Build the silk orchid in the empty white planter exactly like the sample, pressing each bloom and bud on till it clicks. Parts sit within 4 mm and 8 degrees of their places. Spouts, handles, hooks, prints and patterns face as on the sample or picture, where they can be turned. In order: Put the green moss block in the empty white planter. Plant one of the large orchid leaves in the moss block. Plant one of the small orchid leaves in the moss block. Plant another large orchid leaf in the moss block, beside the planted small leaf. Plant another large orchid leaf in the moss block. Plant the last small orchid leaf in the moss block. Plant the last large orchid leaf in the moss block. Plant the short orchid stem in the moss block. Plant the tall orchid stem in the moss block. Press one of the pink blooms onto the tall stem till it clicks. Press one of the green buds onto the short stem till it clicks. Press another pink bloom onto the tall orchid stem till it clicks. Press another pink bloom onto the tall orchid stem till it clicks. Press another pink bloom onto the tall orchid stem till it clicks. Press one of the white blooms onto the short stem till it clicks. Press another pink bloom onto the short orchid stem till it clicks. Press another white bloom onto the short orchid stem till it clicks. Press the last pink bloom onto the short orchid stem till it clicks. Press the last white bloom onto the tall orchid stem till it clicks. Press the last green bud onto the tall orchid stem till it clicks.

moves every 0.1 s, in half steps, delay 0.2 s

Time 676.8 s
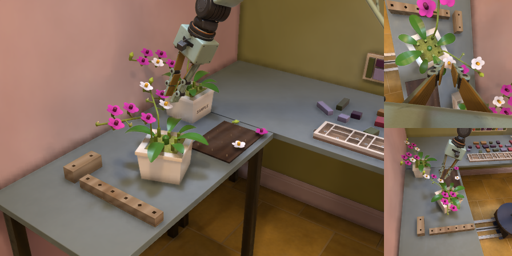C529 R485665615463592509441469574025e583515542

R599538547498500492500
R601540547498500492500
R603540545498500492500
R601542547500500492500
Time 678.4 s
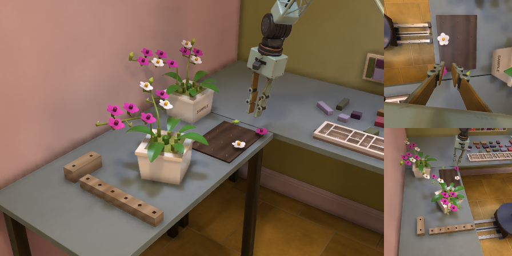C529 R564701651490599501434493574025e608531578

R522542509502500486500
R506528504502500492500
R500512500
hold
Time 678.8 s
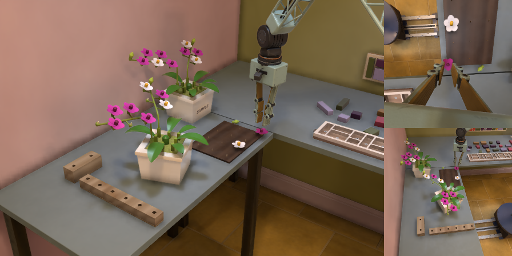C529 R570711654499600499433500574025e605538583

hold
R498500500
hold
hold
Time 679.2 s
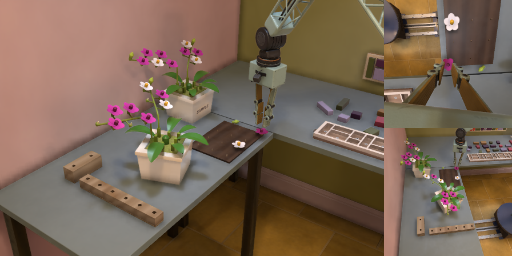C529 R570711654500600500433500574025e605538583

R500510500
R500520500
R500530500
R500530500
R500524500
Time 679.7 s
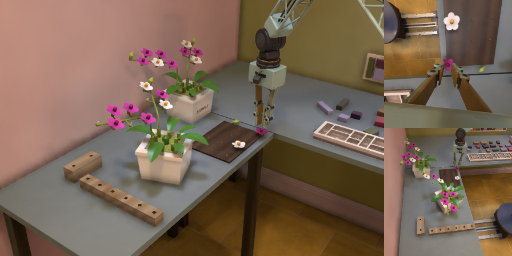C529 R570714654500600500433500574025e604541584

R500516500
R500506500500500500500
hold
R500500500500500500490
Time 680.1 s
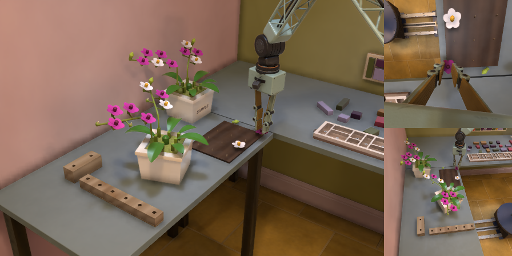C529 R570718654500600500433500574025e603543586

R500500500500500500490
R500500500500500500490
hold
hold
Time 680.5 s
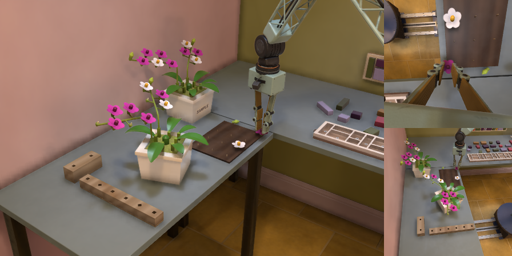C529 R570718654500600500433500574025e603543586

hold
hold
R500502500500500500491
R500502500500500500485
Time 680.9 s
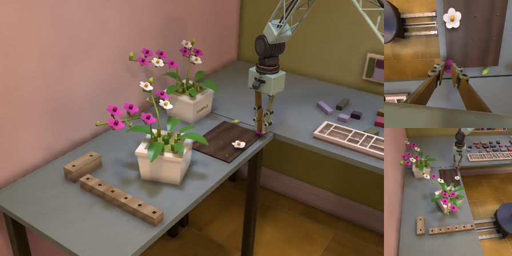C529 R570718654500600500433500574015e603543586

R500500500
hold
hold
hold
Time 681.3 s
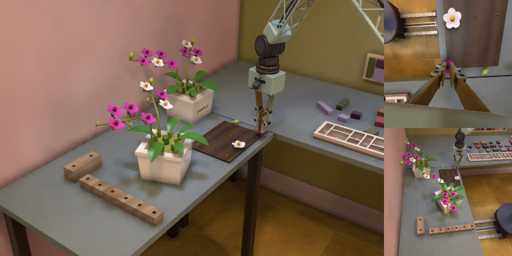C529 R570718654500600500433500574011e603543586

hold
R500488500
R498474500
R494468498500498500500
R486470494500496502500
R466464485500496504500
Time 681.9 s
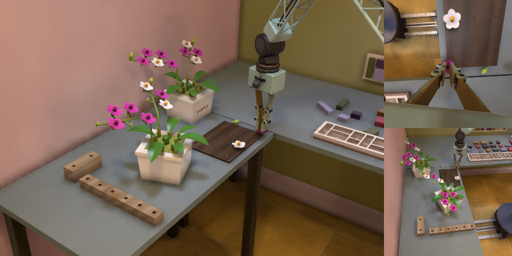C529 R570715654500600500433500574011e604540584

R443448476502494508500
R423438468502494508500
R413434464500494508500
R409432465500494508500
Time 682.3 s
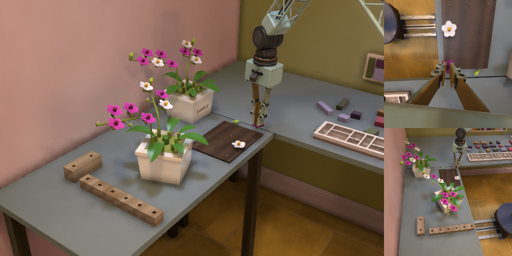C529 R562706650496600502430496571011e601534577

R409432465500492508500
R409434465500494510500
R409436463500494510500
R409434463500494510500
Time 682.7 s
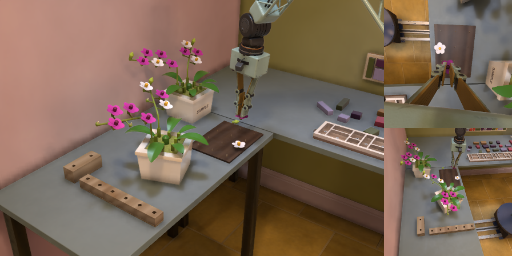C529 R543692643492600503427492568011e595526567

R407434465500494508500
R407436465500494508500
R407436463500492510500
R407436465502492512500
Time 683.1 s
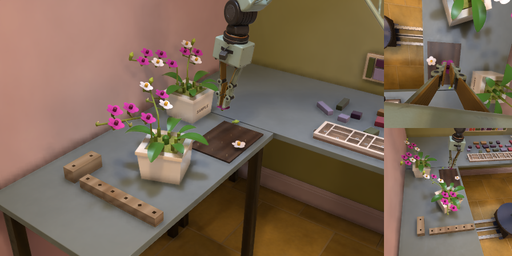C529 R524679635487599504425488565011e590521557

R407440465502492512500
R403442465502492512500
R399444465502490512500
R397450467504488514500
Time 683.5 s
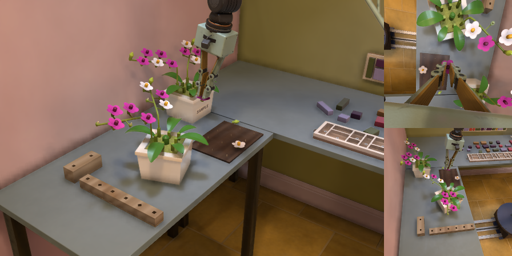C529 R505666628481598505423482561011e586518549

R397458467507488518500
R395470469509486520500
R399484473509486522500
R413502478507486520500
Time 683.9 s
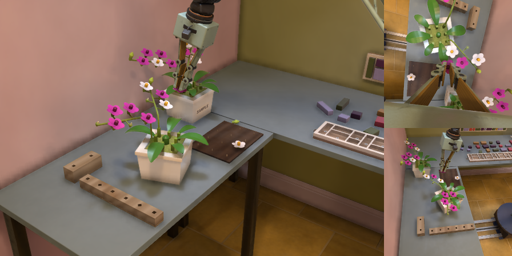C529 R484656621472596507420473554011e580517543

R434512488506490516500
R458518495504494512500
R476518499
hold
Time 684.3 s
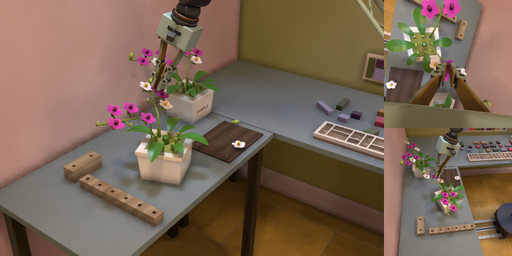C529 R467656617462592508419463545011e575520541

hold
hold
hold
R500502500
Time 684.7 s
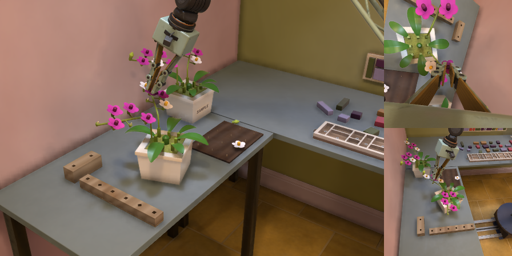C529 R466658617460591509419461544011e575520542

R500502500
hold
R500502500
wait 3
R498506502498504502500
R496512502494510504500
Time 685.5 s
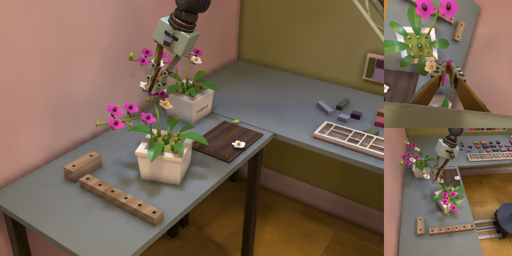C529 R466658617460591509419461545011e575521542

R494518502494512504500
R492518502496508502500
R490522504496504500500
R488526506496502496500
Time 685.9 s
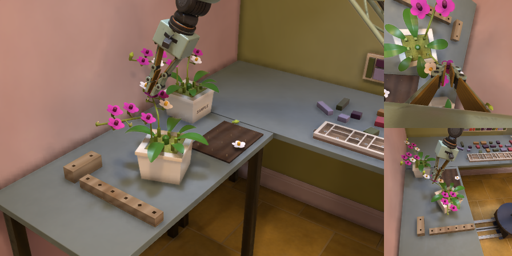C529 R465661617459591508423461551011e574522543

R488528510494500494500
R488532510494500494500
R490538510494500494500
R492542506496500494500
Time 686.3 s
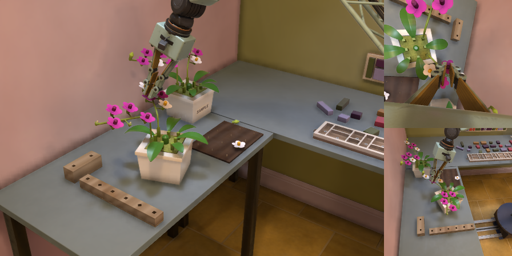C529 R462664619462592505423465553011e570528547

R494542504
R496540502
R500532496502500500500
R504522492504500502500
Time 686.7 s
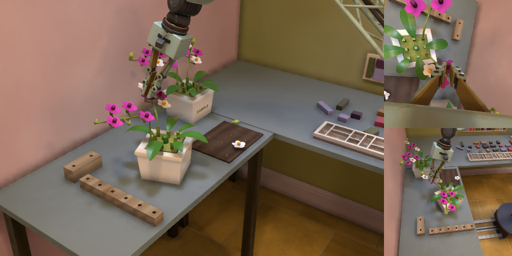C529 R462664620463593503422467553011e569530548

R508510488506500504500
R510498486508500504500
R510492488506500504500
R508490494
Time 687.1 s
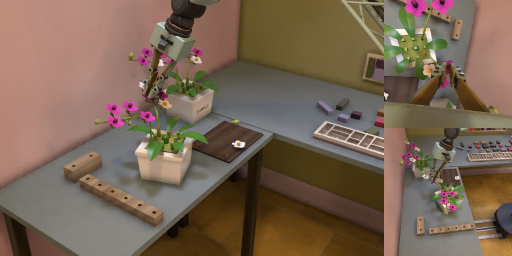C529 R463664618460591508424462552011e572525545

R502492500
hold
hold
R502498500
